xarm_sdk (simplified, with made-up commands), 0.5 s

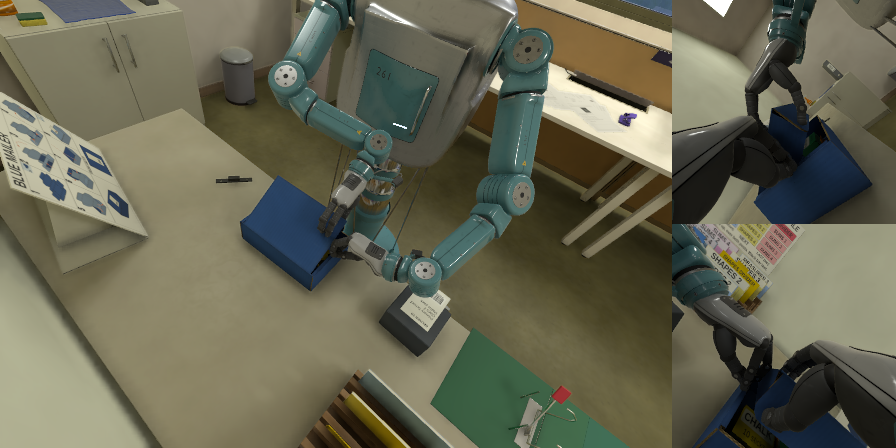R 459 71 132, 37 0 -93, 93 -3 37, 51, tips 15 16 124, 21 81 126, 4 81 125. L 486 112 86, 8 -60 -79, -8 79 -61, 0, tips 11 -46 122, 20 -47 125, 4 -52 125. Base. Camera 902 276 728, -58 -27 -77, -56 81 15
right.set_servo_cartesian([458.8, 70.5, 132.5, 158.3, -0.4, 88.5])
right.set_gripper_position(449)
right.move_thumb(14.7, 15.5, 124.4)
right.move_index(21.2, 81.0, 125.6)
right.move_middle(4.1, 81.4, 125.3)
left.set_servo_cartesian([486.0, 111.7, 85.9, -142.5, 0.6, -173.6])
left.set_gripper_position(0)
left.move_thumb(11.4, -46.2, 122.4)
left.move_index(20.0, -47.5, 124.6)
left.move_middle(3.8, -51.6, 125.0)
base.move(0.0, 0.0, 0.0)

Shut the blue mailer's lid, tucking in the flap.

right.set_servo_cartesian([445.1, 71.0, 109.5, 155.5, -0.4, 88.5])
right.set_gripper_position(330)
right.move_thumb(15.0, 21.4, 124.0)
right.move_index(21.2, 76.2, 125.4)
right.move_middle(4.3, 78.2, 125.0)
left.set_servo_cartesian([484.4, 109.1, 72.9, -144.0, -0.1, -173.7])
left.move_thumb(17.7, -67.9, 111.6)
left.move_index(19.3, -32.3, 116.5)
left.move_middle(4.3, -41.5, 119.9)
base.move(0.1, 0.0, 0.0)
